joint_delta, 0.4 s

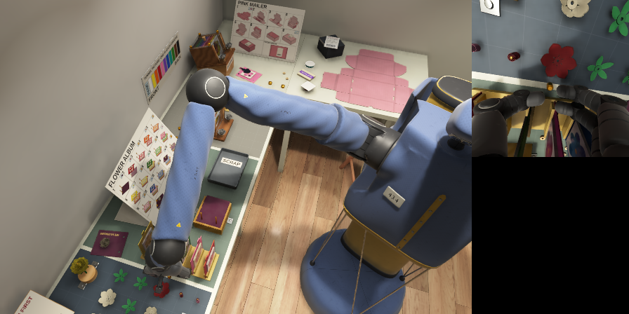R joints -53 142 29 96 -63 22 -167, 774 -485 26, -9 -16 -98, 56 -83 8, 17, tips 0 -21 159, 15 19 160, -15 19 160. Torso joints 547. Base. Camera 927 -34 1204, -46 -42 -78, -68 73 1

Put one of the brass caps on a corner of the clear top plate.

R492499500499507493503501t500500500i500500500m500500500 B500500500
